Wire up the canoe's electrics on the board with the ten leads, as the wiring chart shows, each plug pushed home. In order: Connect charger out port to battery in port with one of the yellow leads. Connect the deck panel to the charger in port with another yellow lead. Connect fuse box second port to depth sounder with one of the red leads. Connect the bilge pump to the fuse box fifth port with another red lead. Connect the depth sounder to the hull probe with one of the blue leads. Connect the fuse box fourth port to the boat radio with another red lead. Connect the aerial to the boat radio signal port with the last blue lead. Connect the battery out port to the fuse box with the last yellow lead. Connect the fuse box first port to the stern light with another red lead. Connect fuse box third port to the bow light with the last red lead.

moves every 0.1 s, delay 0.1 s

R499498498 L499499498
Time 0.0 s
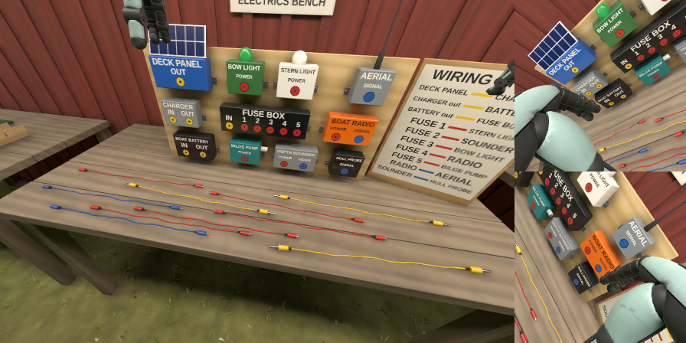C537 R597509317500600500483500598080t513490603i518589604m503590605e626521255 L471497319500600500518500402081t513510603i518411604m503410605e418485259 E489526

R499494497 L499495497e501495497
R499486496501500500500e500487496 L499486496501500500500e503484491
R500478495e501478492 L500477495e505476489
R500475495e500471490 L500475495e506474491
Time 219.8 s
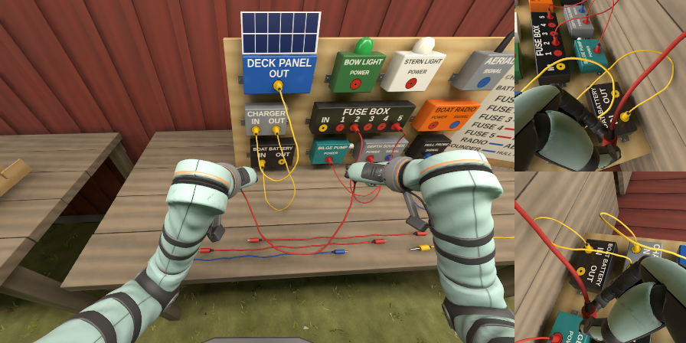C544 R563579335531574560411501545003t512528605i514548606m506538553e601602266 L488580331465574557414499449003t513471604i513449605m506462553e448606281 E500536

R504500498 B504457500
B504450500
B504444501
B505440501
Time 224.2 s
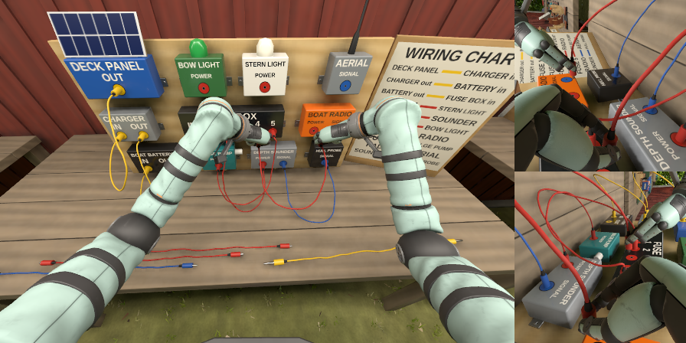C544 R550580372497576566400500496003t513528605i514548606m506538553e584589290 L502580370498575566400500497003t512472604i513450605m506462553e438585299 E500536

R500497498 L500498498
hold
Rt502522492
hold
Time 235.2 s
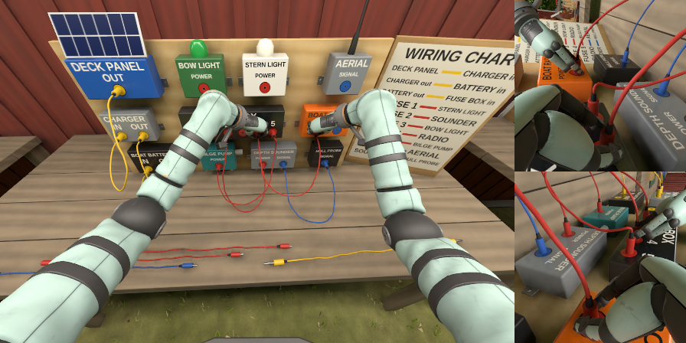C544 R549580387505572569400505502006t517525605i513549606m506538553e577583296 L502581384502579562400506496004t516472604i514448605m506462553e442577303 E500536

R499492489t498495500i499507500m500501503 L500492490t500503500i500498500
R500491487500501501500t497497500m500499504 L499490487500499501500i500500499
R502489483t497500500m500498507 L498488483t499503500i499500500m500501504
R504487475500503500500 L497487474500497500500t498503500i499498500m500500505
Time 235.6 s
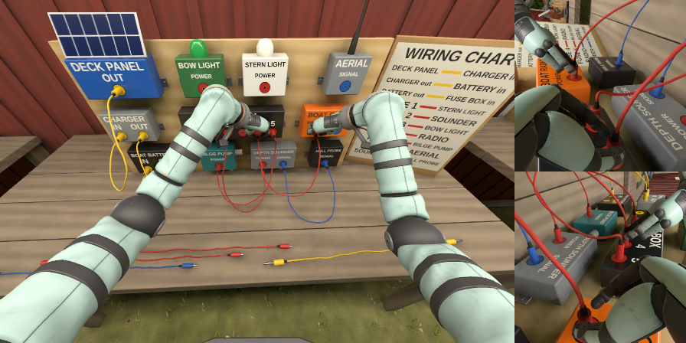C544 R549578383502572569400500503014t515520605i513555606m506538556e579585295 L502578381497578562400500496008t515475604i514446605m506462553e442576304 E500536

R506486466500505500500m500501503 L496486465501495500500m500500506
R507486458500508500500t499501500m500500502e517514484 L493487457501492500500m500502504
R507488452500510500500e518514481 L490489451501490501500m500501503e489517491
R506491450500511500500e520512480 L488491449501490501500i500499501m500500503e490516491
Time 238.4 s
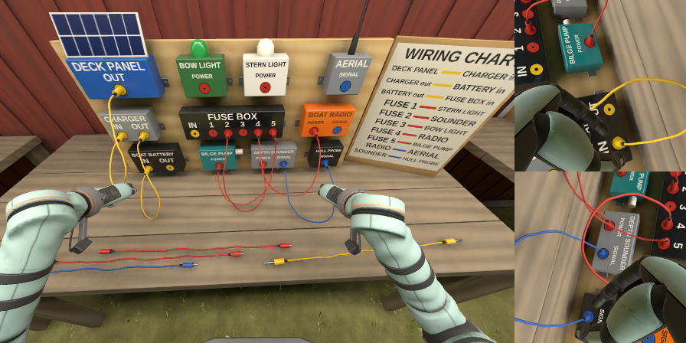C544 R555598334551571549430500571012t512522605i513556606m505536563e592611260 L407598336451571551428500431012t513478604i513443606m506464562e392606243 E500536

hold
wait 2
L501498499
R502499499 L502498500
hold
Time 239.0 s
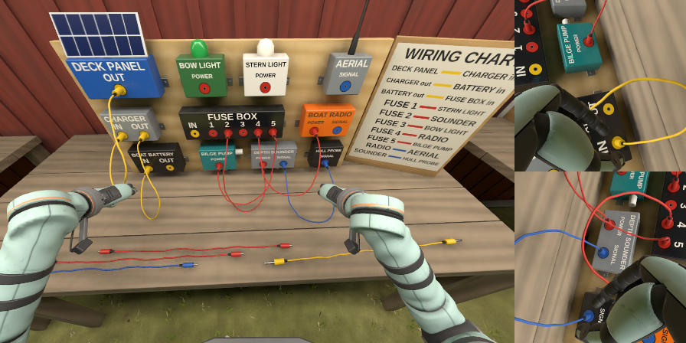C544 R555598334551571549431500572012t512522605i513556606m505536563e592611260 L408598336451571551428500430012t513478604i513443606m506464562e392606243 E500536

L501498499
hold
hold
B499502500
B495508500
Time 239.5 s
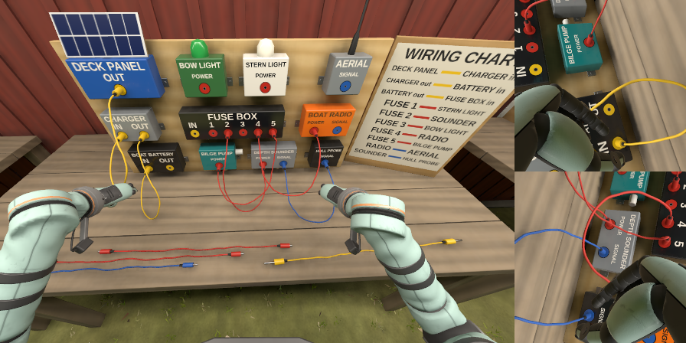C544 R556598334551571549431500572012t512522605i513556606m505536563e592611260 L408598336451571551428500430012t513478604i513443606m506464562e392606243 E500536

B490516500
B485524500
B480531501
B475538501
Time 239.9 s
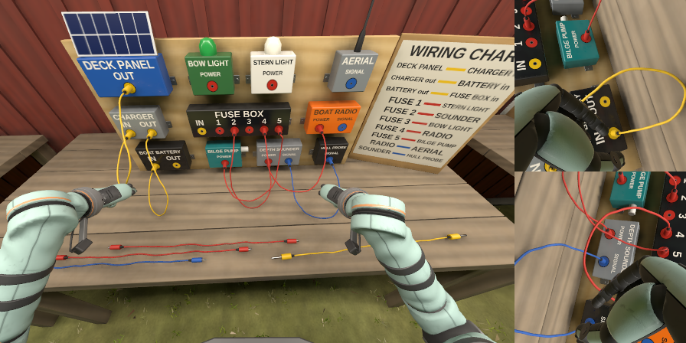C544 R555598334551571549431500572012t512522605i513556606m505536563e592611260 L407598336451571550428500430012t513478604i513443606m506464562e392606243 E500536

B471544501
B469549501
B466553501
B464555501
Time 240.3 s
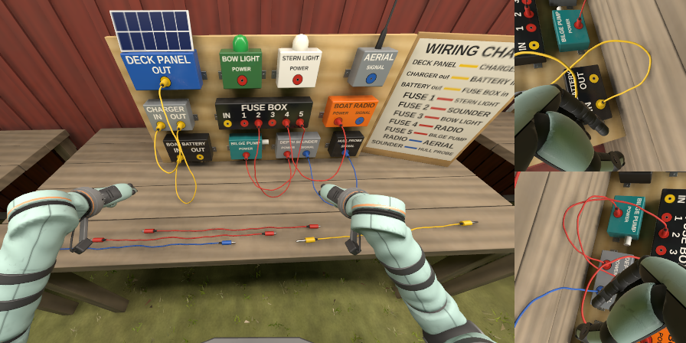C544 R555598334551571549431500572012t512522605i513556606m505536563e594611261 L408598336451571551428500430012t513478604i513443606m506464562e394606244 E500536

B464556501
B464557501
B464556501
B466553501
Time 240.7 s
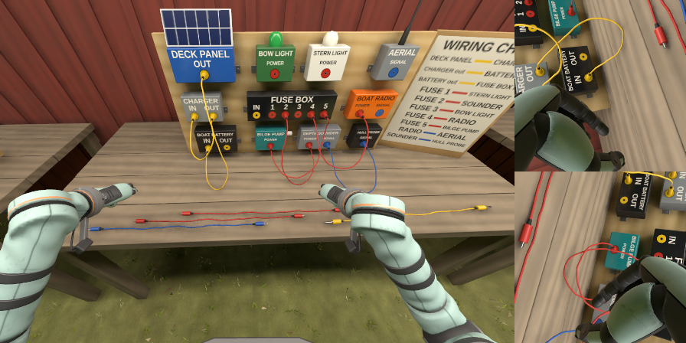C544 R556598334551571549431500572012t512522605i513556606m505536563e595611262 L408598336451571551428500430012t513478604i513443606m506464562e395606245 E500536

B469549501
B472544501
B475539501
B479532501
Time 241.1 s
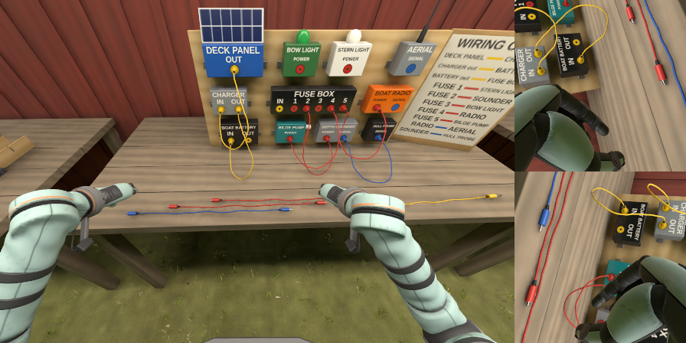C544 R556598335551571549431500572012t512522605i513556606m505536563e595611262 L408598337451571551428500430012t513478604i513443606m506464562e395606245 E500536

B484524500
B489517500
B495509500
hold
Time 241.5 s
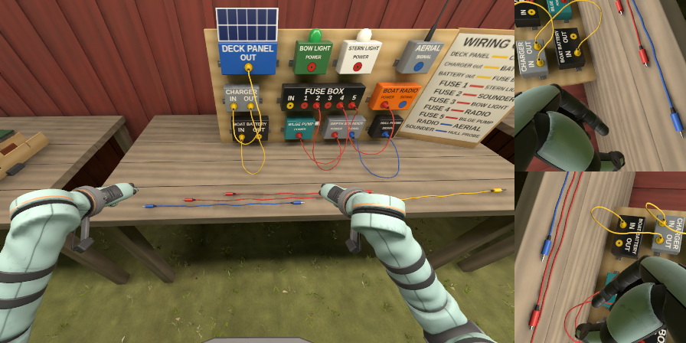C544 R556598335551571549431500572012t512522605i513556606m505536563e594611261 L408598337451571551428500430012t513478604i513443606m506464562e393606244 E500536

hold
hold
hold
hold
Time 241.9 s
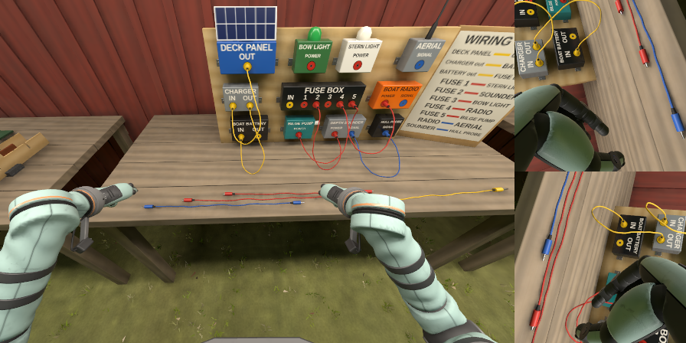C544 R555598334551571549431500572012t512522605i513556606m505536563e591611259 L408598336451571550428500430012t513478604i513443606m506464562e391606243 E500536

hold
hold
hold
R499501501500502500500t500501500 L501501501500498500500i500501500
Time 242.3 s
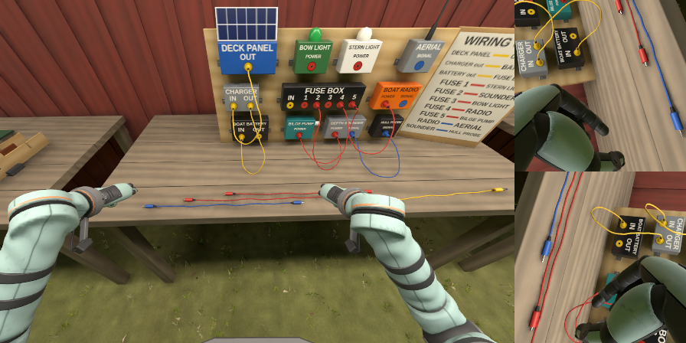C544 R556598334551571549431500572012t512522605i513556606m505536563e592611260 L408598336451571551428500430012t513478604i513443606m506464562e392606243 E500536

R496504503500505500500 L501504502500495500500
R492509507500508500500 L500509505500491500500
R489513511500511500500 L500513509500488500500
R487517514500514500500 L501516511500485500500
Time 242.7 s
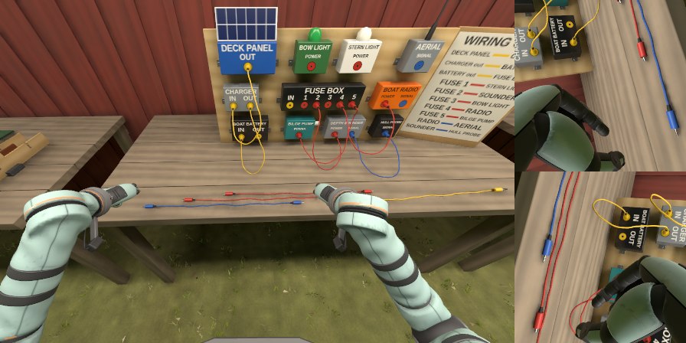C544 R553602337555571544438500578011t513523605i513556606m505536563e588613261 L407602338446571545436500423012t513478604i513444606m506464562e395608244 E500536

R485519516501516500500 L501518512500483500500
R484520516501517500500 L501519513501482501500
R484519516500517500500 L500519513501481501500
R484520517500517500500e472497515 L500519513500481500500
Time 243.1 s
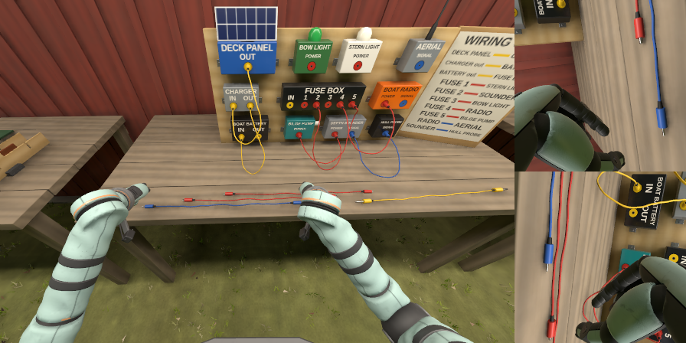C544 R547611344565571529459500591011t513523605i513556606m505536563e575615265 L407610343436571530458500409012t513478604i513444606m506464562e405613249 E500536

R484520517500517500500e478492519 L500520513500482500500
R485520517501517500500e476491518 L501520513500482500500
R486520516501516501500e472491515 L500519513500482500500
R488519513500514501500e474492512 L500519511500485501500
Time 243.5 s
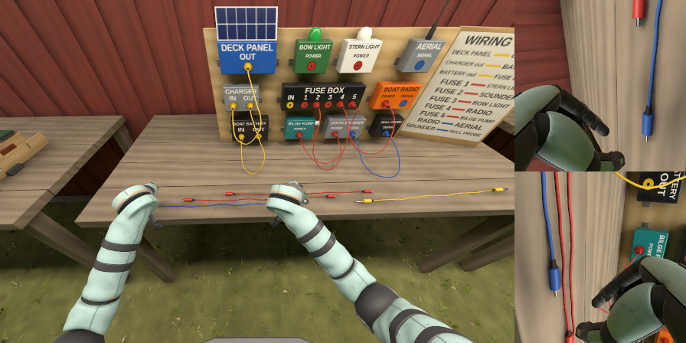C544 R540620351570570511484500599011t513523605i513556606m505536563e563612272 L407620349431571510485500401012t513478604i513444606m506464562e416616256 E500536

R491518510500511501500 L500518508501488501500
R494517507500507500500 L501517505501492500500
R496515503501504500500 L501515502500496500500
R499513500 L501512500
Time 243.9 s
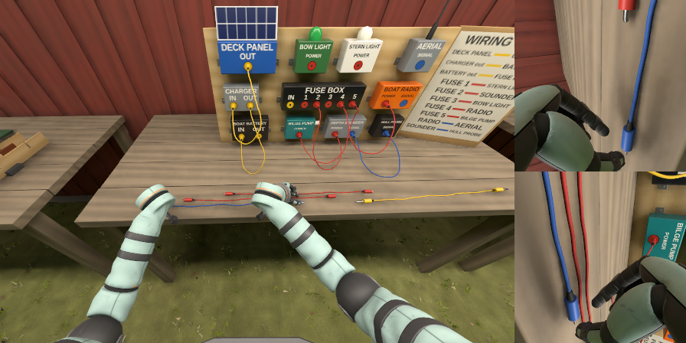C544 R536628355571570500499500600011t513523605i513556606m505536563e554609276 L407629352429571499501500400012t513478604i513444606m506464562e422616260 E500536

R501511499500500501500 L501510499
R501508499 L500507499
R501504499 L500504499
R501501499
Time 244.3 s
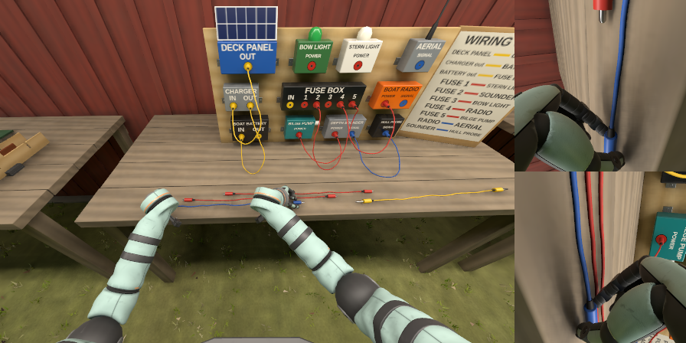C544 R536633355571571500500500600011t512523605i513556606m505536563e553609276 L407633352429571499501500400012t513478604i513444606m506464562e422617260 E500536

hold
R501501500 L501500500i500500499
Rt502499500
Rt502504500i501496500 Lt500498501i500504500
R501500500t501506500i501494500 L501499500t500496500
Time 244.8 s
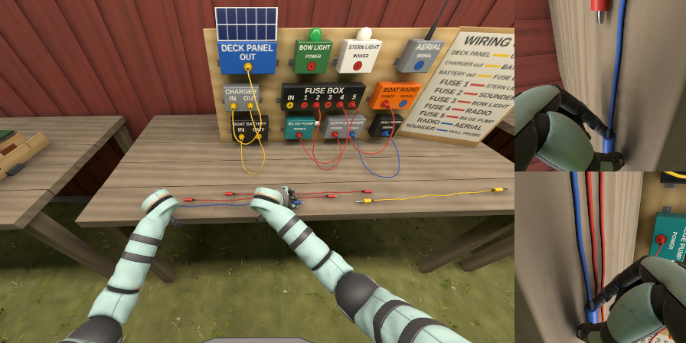C544 R536633356571571500500500600011t512522605i512556605m505536563e553609277 L407633353429571499501500400012t512478604i512444605m506464562e422617260 E500536

R502499501i501494500 L500498500
Rt501507500i501493500 L500498500t501495500i501507500
Rt501506499i501492499 Li501507499
Rt500506499i501492499 Lt500496500i501508499
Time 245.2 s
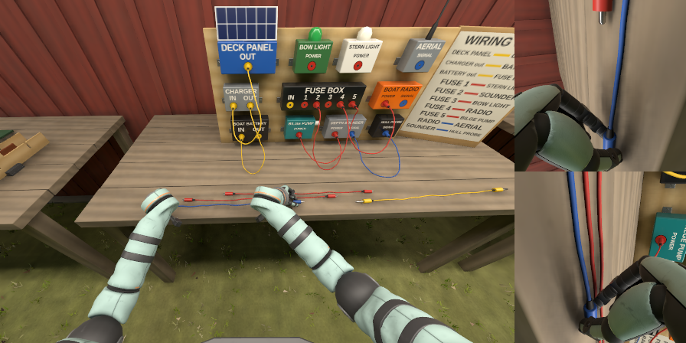C544 R536633356571571500500500600003t512529605i513552606m505536563e553609277 L407633353429571499501500400006t512474604i513448606m506464562e422617260 E500536

Ri501492498 Lt500496500i501507499
Rt501510496i502487495m500500498 Lt500495498i501507498
R501499499t502516494i503481492m501500497 L501498499t501489496i502512495m500500498
R500496499500499500500t502517493i503481492 L502495499500501500500t502484494i503517493m500500497
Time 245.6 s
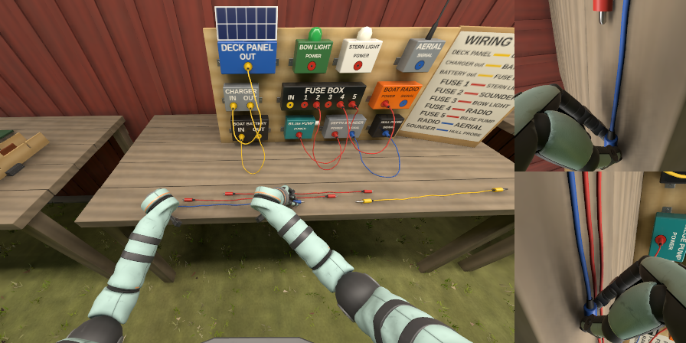C544 R536633356571571500500500600001t512530605i513551606m505536562e553609277 L407633353429571499501500400003t512472605i513451606m506464562e422617260 E500536

R499492498500497500500m500500497 L503491499500503500500t501489496i502511496
R498485498500495500500t501512496i502487496m500500497 L504485499500505500500t501493498i501506498m500500497
R496479497500492500500t501508498i502491497 L506479498500508500500
R496475495499490500500m500500497 L510471496500510500500m500500497
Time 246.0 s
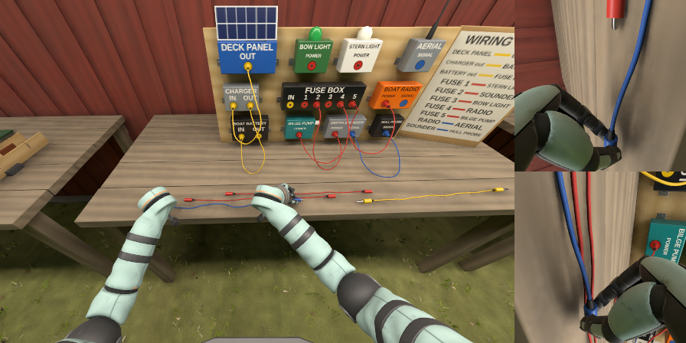C544 R535629356571571504494500600001t512530604i513550606m505537558e554609276 L408629353429571503495500400002t513472604i513451605m506463558e422617260 E500536

R497474494499488501500e513499501 L514466493499511499500
R500473492500487501500m500500497 L520462491499513499500t501492498i501508498m500500497
R502474489500486500500t501510497 L525459489499514500500t501491497i501510497
R504475487500486500500m500501498e521501499 L528457487500514500500t502489497i502511496m500500498
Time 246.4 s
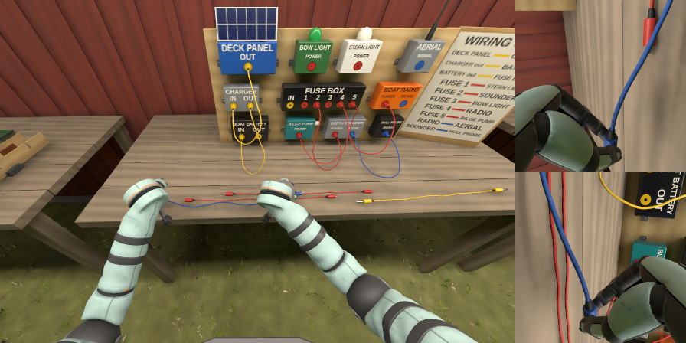C544 R534618354568571517475500597001t512529605i514550606m505537555e560610276 L415614350432572515477499403002t513472604i513451606m506463555e422616260 E500536

R505476486499486501500t502512496i501489497e522499500 L529455486500514499500t501487496i502513495m500499498
R505476486499486500500t502514495i502487496m500501499 L530455486499514499500t502486495i503514494e518495520
R505475486499486500500t502515495i502485495 L530455486499514499500t502484494i503515493e511490525
R505475486499486501500t502516494i503483493 L530455486499514499500i503515494e505485528
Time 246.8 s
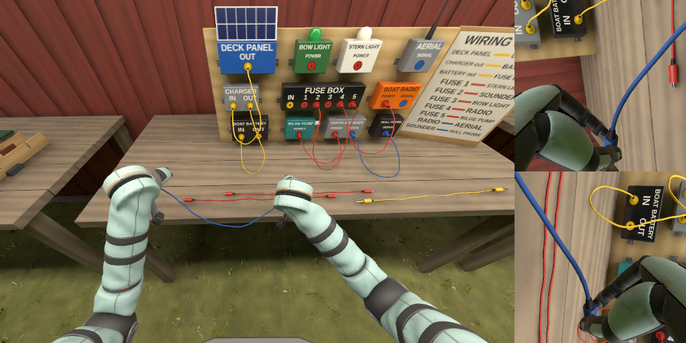C544 R535607348562572531454501589001t513530605i513550606m505538553e568610275 L428595345438572530456499410002t513472604i514452605m506462553e428616265 E500536

R505475486500486501500t502517494i503482493 L529454486499514499500e507481531
R505476486500485500500 L529454486499514499500e516479534
R504477486499486500500 L529455487499513499500e516476535
R504480489499489500500 L525462490500511500500e474466532
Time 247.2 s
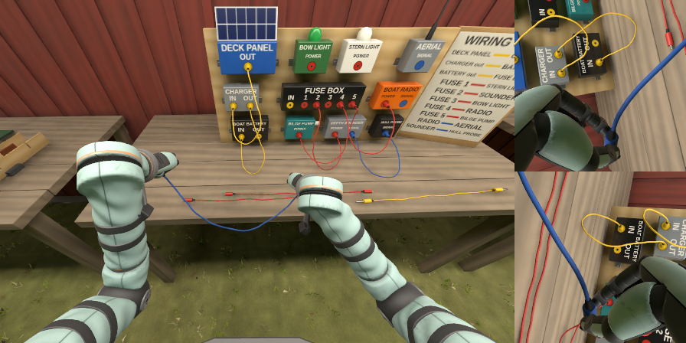C544 R537597343553572544435501576001t512530605i515550606m505538553e574610274 L441576339446574541437498422001t512470604i517451606m506462553e432608278 E500536

R503484491500492500500t503515495i501485494m500500499 L518471492500509500500t504486495i500516493e441458526
R501486492500493500500t503513496i500486495 L513477492498507499500e445455521
R502486492499492500500t503508498i499491497 L514475491498507498500e460453519
R504481490499489501500t502509497e511493505 L521465488499510498500e466442520
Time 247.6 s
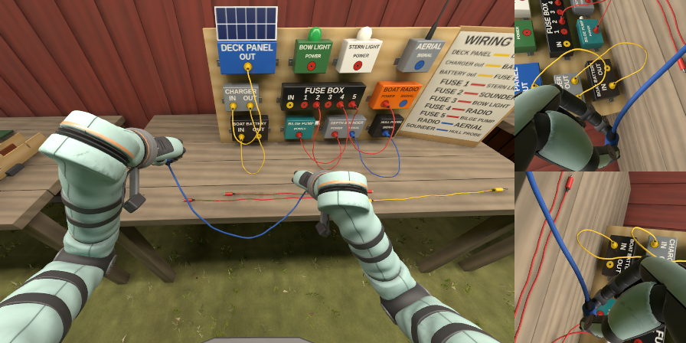C544 R538591339547573550426502567001t513530605i514550606m506538552e577609274 L450564336452573548428498431001t512470604i519452606m506462553e416592290 E500536

R506478487500487501500i501492497m500500501e513491507 L527459486499513499500t505486495i497516493e473435519
R505478488500488501500t501510497i501491497 L526460487499513499500e485441515
R504482490499490500500t501512496i502489496 L522466489499511498500e493454509
R502487493499493500500t501510497i502490497 L515475493499507498500t504485495i502515494e496467505
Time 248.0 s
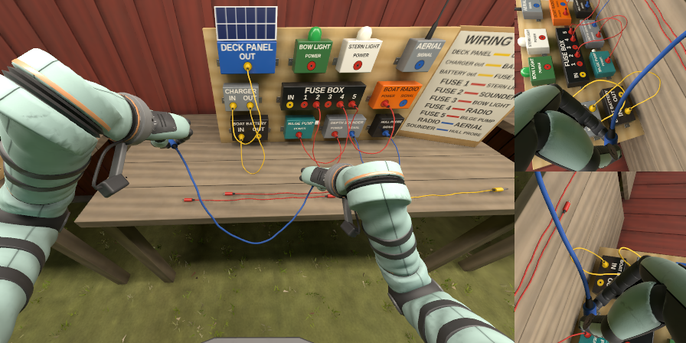C544 R539582335536574557415501552002t514530605i513550606m506538553e581606276 L460548331461574555417497445002t515471604i513452605m506462553e404565297 E500536

R501491495500495500500t500509497i501491497 L509483496499504498500e497479502
R501495497 L504491498t501487496i502512496
L501496498500501499500t499493498i501508498
Rt501509497 Lt498495498i501506498
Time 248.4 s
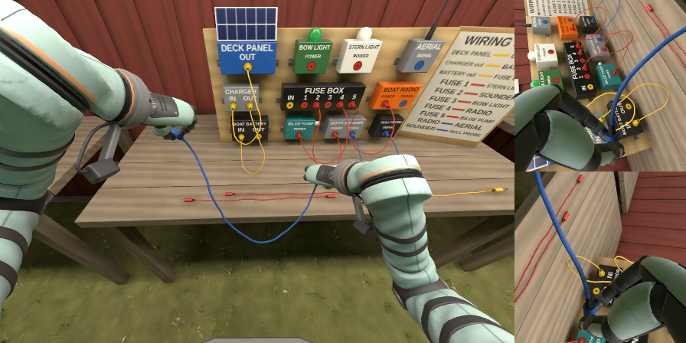C544 R540580333532574559412501547002t513530605i513550606m506538553e583604278 L463543330465575556414498450002t517471604i513451606m506462553e402554299 E500536

Li501507497
Lt498494498
hold
hold
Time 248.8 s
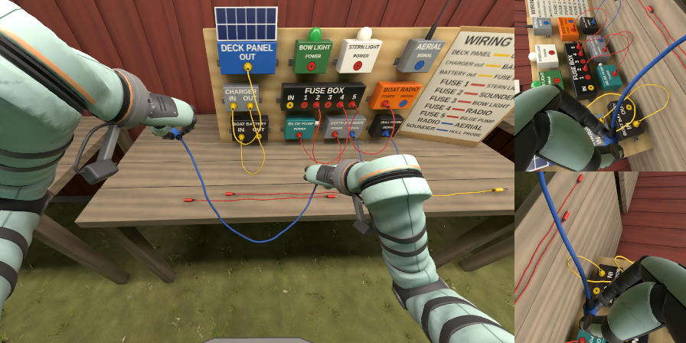C544 R540580333532574559412501547002t513530605i513550606m506538553e583604277 L463543330466575557413498450003t515472604i513451605m506462553e402554299 E500536

hold
hold
hold
B501498500
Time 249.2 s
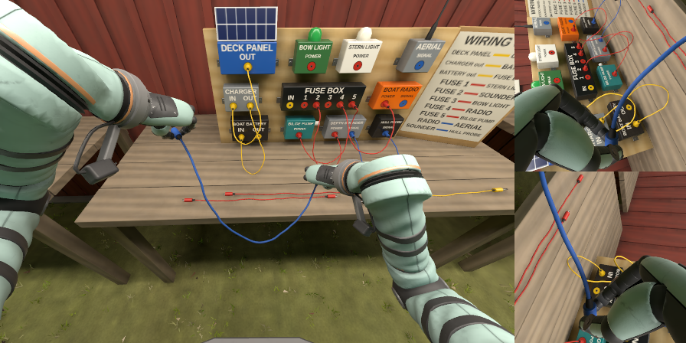C544 R540580333532574559412501547002t513530605i513550606m506538553e583604277 L463543330466575556413498450003t515472604i513451605m506462553e402554299 E500536

B503494500
B505487500
B507480500
B510474500
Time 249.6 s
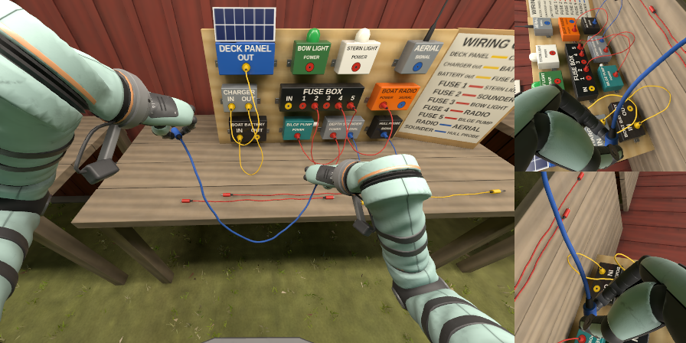C544 R540580334533574559412502547002t513530605i513550606m506538553e583604277 L464543330466575557413499450003t515472604i513451605m506462553e403554299 E500536

B513468500
B515462500
B517457499
B519453499
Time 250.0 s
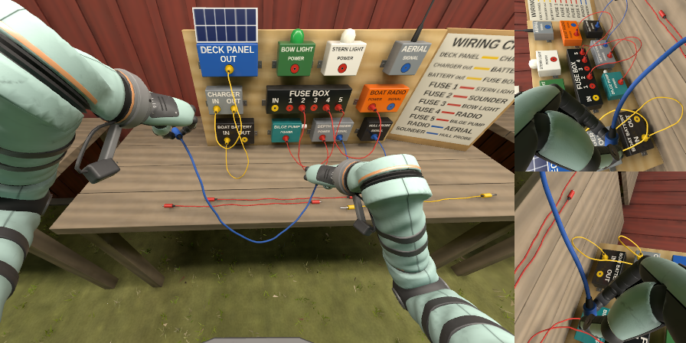C544 R540580334533574559412501547002t513530605i513550606m506538553e581604277 L464543330466575557413499450003t515472604i513451605m506462553e401554298 E500536

Lt498493498m500500501 B520448500
Rt500509497 B522444500
B523441499
B524439499
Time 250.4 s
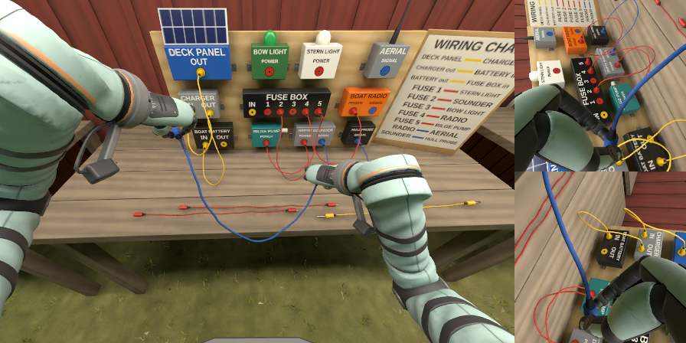C544 R540580334533574559412501547002t513530605i513550606m506538553e580604276 L464543330466575557413499450003t513472604i513451605m506462553e399554298 E500536

B525436500
B526435500
B527434499
B527434499
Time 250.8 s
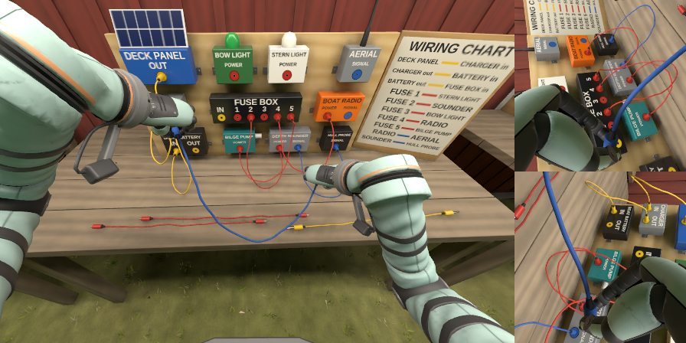C544 R540580333533574559412501547002t513530605i513550606m506538553e579604276 L463543330466575557413499450003t512472604i513451605m506462554e398554297 E500536

B526434500
B525435500
Lt502493498i501507498 B524437499
B524440499
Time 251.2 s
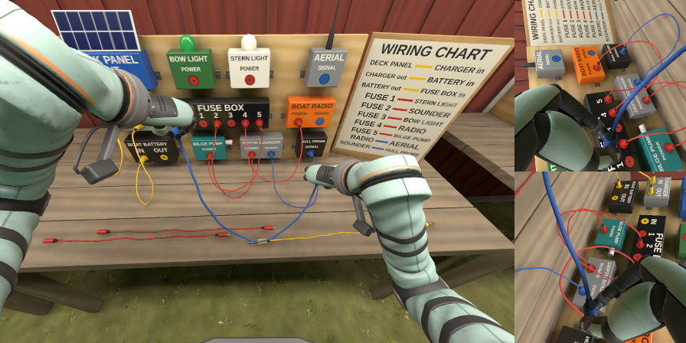C544 R540580333532574559412501547002t513530605i513550606m506538553e579604276 L463543330466575556413498450003t512472604i513451605m506462554e398554297 E500536

B523442500
B521446500
B519451499
B518455499
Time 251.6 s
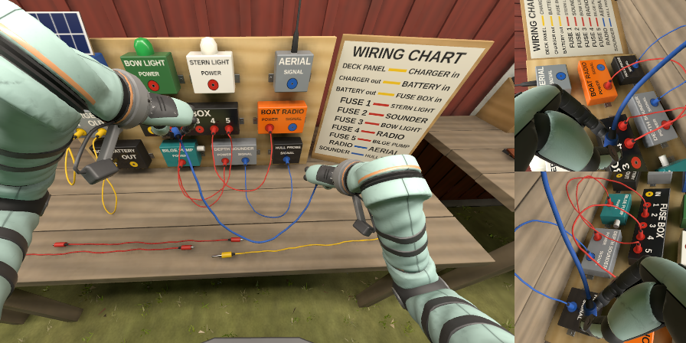C544 R539580333532574559412501547002t513530605i513550606m506538553e579604276 L463543330466575556413498450003t513472604i513451605m506462554e399554297 E500536

B516460500
B514466500
B511472500
B509477500
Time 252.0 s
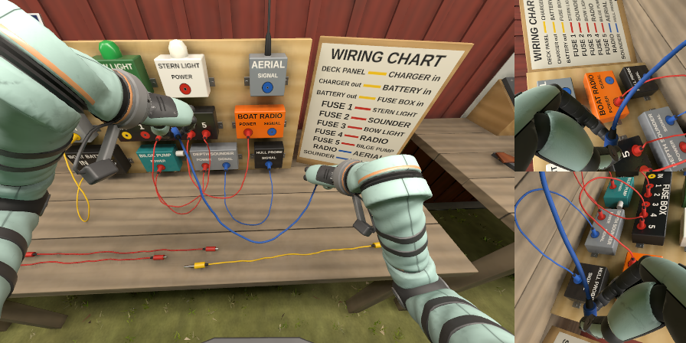C544 R539580333532574559412501547002t513530605i513550606m506538553e581604277 L463543330466575557413498450003t513472604i513451605m506462554e400554298 E500536

B506483500
B504490500
hold
hold
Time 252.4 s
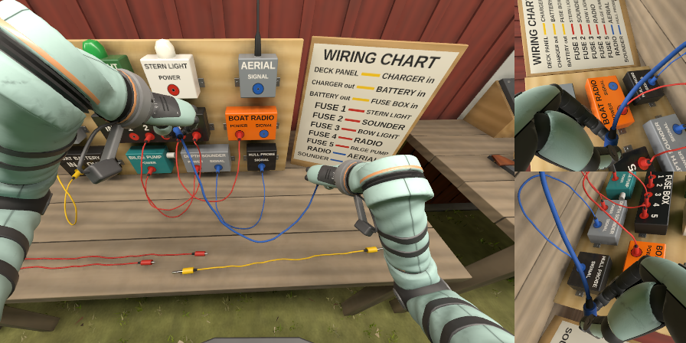C544 R540580333532574559412501547002t513530605i513550606m506538553e583604275 L464544329466575556413498450003t513472604i513451605m506462554e402554297 E500536

hold
hold
hold
hold
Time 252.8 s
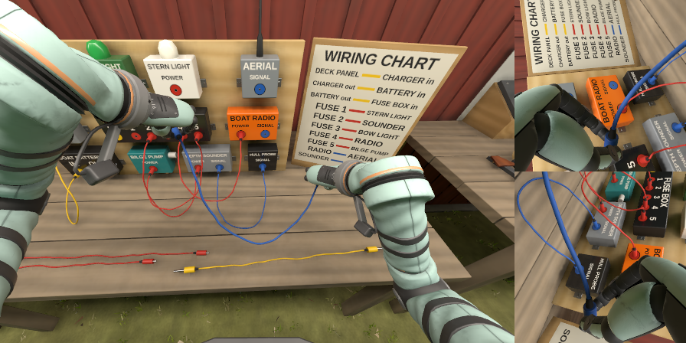C544 R540580333533574559412502547002t513530605i513550606m506538553e585604277 L464543329466575557413499450003t513472604i513451605m506462554e404554298 E500536

Rt499509497
hold
hold
hold
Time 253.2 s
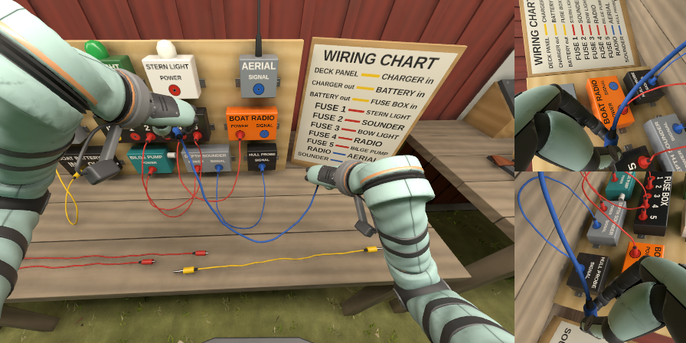C544 R540580333533574559412501547002t512530604i513550606m506538553e584604277 L464543329466575556413498450003t513472604i513451605m506462554e403553298 E500536

hold
hold
hold
hold
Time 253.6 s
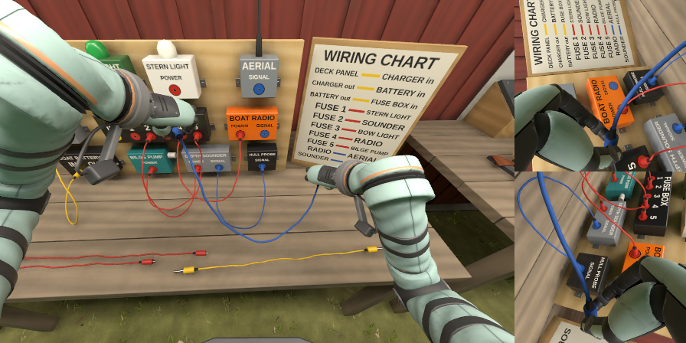C544 R540580333533574559412501547002t511530604i513550606m506538553e584604277 L464543329466575556413498450003t513472604i513451605m506462554e403553298 E500536

R499499502500498500500t502509498 L505499503500502500500
R496499507500495500500 L509499508500504500500
R491499514500492501500 L516498515500508500500
R487499520500488501500 L522498521500511500500t500493498
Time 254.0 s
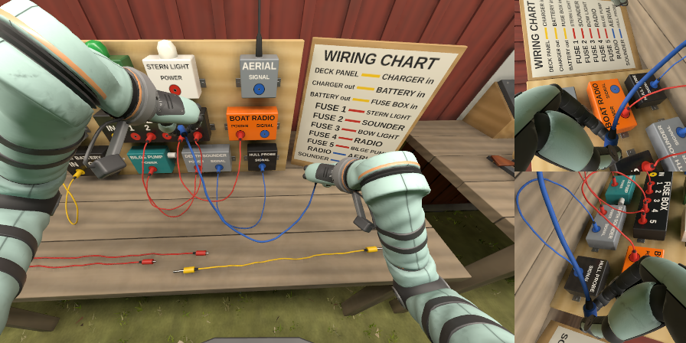C544 R539580336530574561409502542002t512529605i513550606m506538553e584604277 L467543332469575558411499454003t513472604i513451605m506462554e406556300 E500536

R483498525500485501500t501510497i502490497 L526499528500514499500t500492498e542532511
R481498528499483501500t501511496i502488496 L530499532500516499500t500490497i502509497m500500499e549531509
R480498529499482501500t501513495i502487495 L531500533500517499500t501489496i502511496e548523507
R479498529500482501500t501514495i502485495 L531499532500516499500t501488496i502513496e544514505
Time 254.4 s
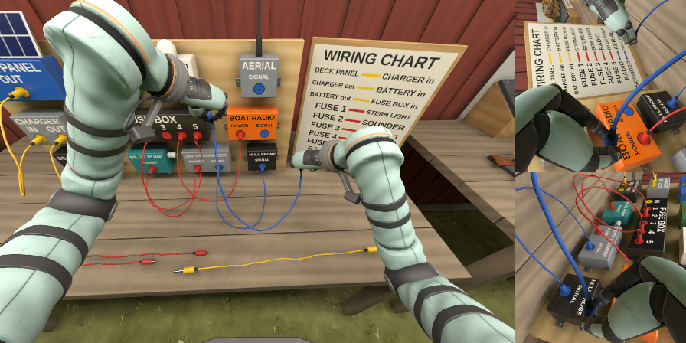C544 R530580348514575564402501520001t512530605i513550606m506538553e581601282 L479543345483577562403499475003t513472604i514451605m506462553e423566304 E500536

R477499527501485501500t502516494i503484494 L532499530500514499500t501486496i502514495e539505504
R476498524501488501500t502517493i503482493m500500499 L532498527501512500500t501485495i502516494e535498503
R473498519500492501500 L531498522501508500500
R473498515500495501500 L531498518501504500500
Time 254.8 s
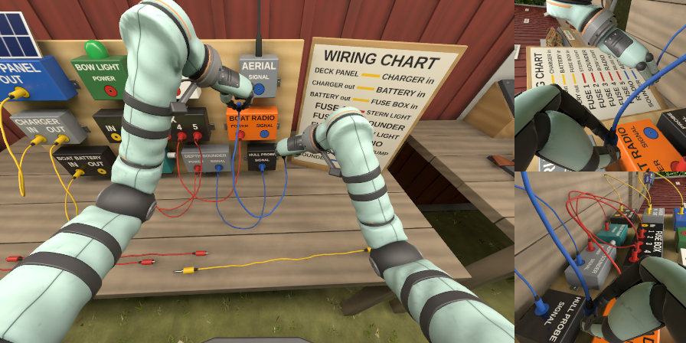C544 R519580360500576565400500500001t512530604i513550606m506538553e573596289 L493544359496578563400500494002t512471604i513451606m506462553e440568306 E500536

R476498512 L526498514t502485495e514491502
R481499510 L520498511e504490502
R488499508 L512497509e501492502
R495498506t503514495i503485494 L506497506
